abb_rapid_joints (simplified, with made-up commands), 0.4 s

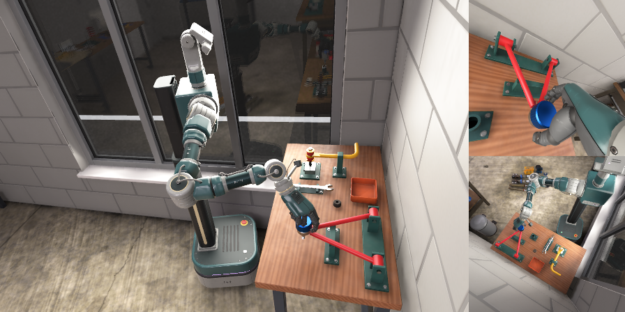R joints -39 69 40 112 44 -75 56, 405 -531 114, -1 0 -100, 70 -72 -1, 72, tips 15 4 125, 23 90 126, 7 91 125, -10 40 66, -21 39 59. Torso joints 681. Base. Camera 287 -1335 1010, -8 81 -58, 99 0 -14
MoveAbsJ [-38.5,69.4,39.8,112.1,44.4,-74.7,56.5], v10, fine, tool0;
g_MoveTo 71.7;
Set_thumb [15.1,3.6,124.7];
Set_index [23.5,90.0,125.5];
Set_middle [6.5,90.5,125.4];
Set_ring [-9.7,40.2,66.1];
Set_little [-21.4,39.2,59.5];
Set_torso [680.5];
Set_base [0.0,0.0,0.0];

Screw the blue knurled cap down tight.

MoveAbsJ [-42.5,66.5,48.2,100.5,78.3,-59.8,-8.6], v150, fine, tool0;
g_MoveTo 72.0;
Set_thumb [15.1,3.4,124.7];
Set_index [23.5,90.2,125.5];
Set_middle [6.5,90.7,125.4];
Set_ring [-9.9,40.4,65.6];
Set_little [-21.0,38.9,59.2];
Set_base [-0.1,0.1,0.0];
